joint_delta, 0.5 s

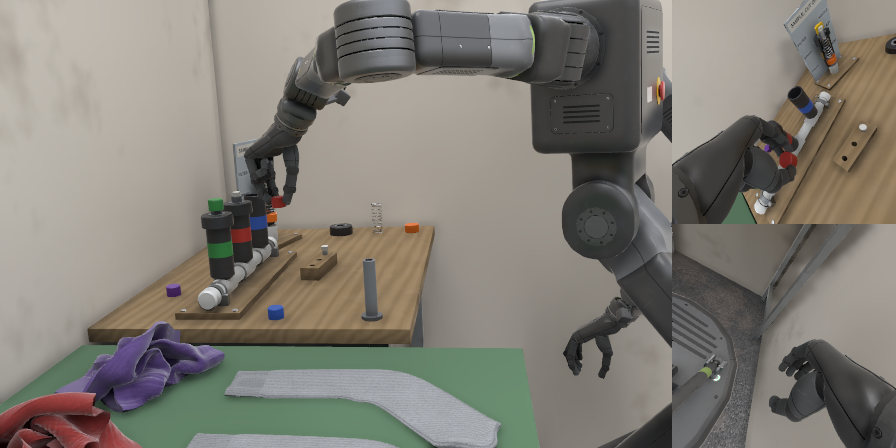R joints -41 14 -6 74 32 6 -17, 59 -280 477, 0 0 -100, 100 0 0, 40, tips 15 20 124, 21 74 126, 4 75 125, -12 75 122, -28 77 109. L joints 103 68 -109 114 64 -52 47, 476 290 968, 0 0 -100, -99 16 0, 18, tips 15 -30 124, 23 -62 126, 6 -63 125, -10 -41 58, -21 -41 52. Torso joints 311. Base. Camera -281 1353 1180, 51 -84 -20, -86 -51 -6

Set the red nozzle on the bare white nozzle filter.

R498499501502500500499501t500500500i500500500r500500500l500500500 L516404544307632491360485t502486496i499508498m500506498r500499499l500500500 B500500500
